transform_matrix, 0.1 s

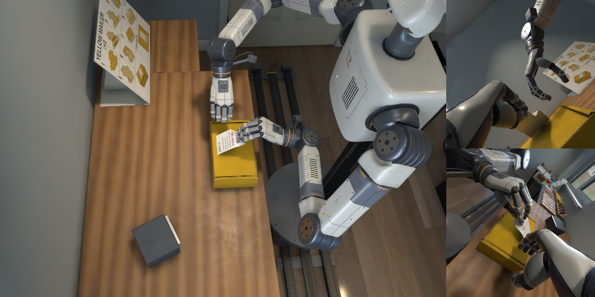R 441 -133 131, 0 0 -100, 1 100 0, 53, tips 15 13 124, 21 81 126, 4 81 126, -12 81 122, -28 83 109. L 394 -30 147, 88 -7 -47, -45 25 -86, 0, tips 15 -42 124, 22 -51 126, 4 -52 124, -12 -48 121, -28 -49 109. Camera 568 620 1256, -8 -47 -88, -100 8 5
right matrix: -1.000 0.009 -0.002 0.441 0.009 1.000 -0.002 -0.133 0.002 -0.002 -1.000 0.131; gripper: 0.053; thumb: 0.015 0.013 0.124; index: 0.021 0.081 0.126; middle: 0.004 0.081 0.126; ring: -0.012 0.081 0.122; little: -0.028 0.083 0.109
left matrix: -0.181 -0.445 0.877 0.394 -0.967 0.246 -0.074 -0.030 -0.182 -0.861 -0.475 0.147; gripper: 0.000; thumb: 0.015 -0.042 0.124; index: 0.022 -0.051 0.126; middle: 0.004 -0.052 0.124; ring: -0.012 -0.048 0.121; little: -0.028 -0.049 0.109

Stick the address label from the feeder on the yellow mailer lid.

right matrix: -1.000 0.010 0.000 0.442 0.010 1.000 -0.001 -0.102 0.000 -0.001 -1.000 0.128; gripper: 0.045; thumb: 0.015 0.016 0.124; index: 0.021 0.077 0.126; middle: 0.004 0.077 0.125; ring: -0.012 0.078 0.122; little: -0.028 0.079 0.109
left matrix: -0.192 -0.499 0.845 0.381 -0.967 0.244 -0.075 -0.031 -0.169 -0.831 -0.529 0.128; thumb: 0.018 -0.048 0.122; index: 0.021 -0.045 0.124; middle: 0.005 -0.050 0.124
